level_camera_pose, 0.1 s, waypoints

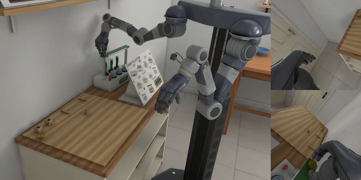R -193 556 1680, 0 100 -1, -30 -1 -95, 30, tips 15 24 124, 24 70 125, 7 70 125, -10 40 66, -21 39 59. L 162 510 900, 0 100 0, 81 0 59, 96, tips 15 12 123, 21 -106 124, 4 -106 125, -13 -107 122, -28 -104 102. Base. Camera 835, 2 45 89, 100 -5 0
R452639670500600499470499405030t500500500i500500500m500500500r500500500l500500500 L541628475500600500581500559096t500500500i500500500m500500500r500500500l500500500 B500500500

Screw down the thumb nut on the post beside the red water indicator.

R452639670500600499469499405030t500501500i500499500m500499500r500500499l500500499 L540628475
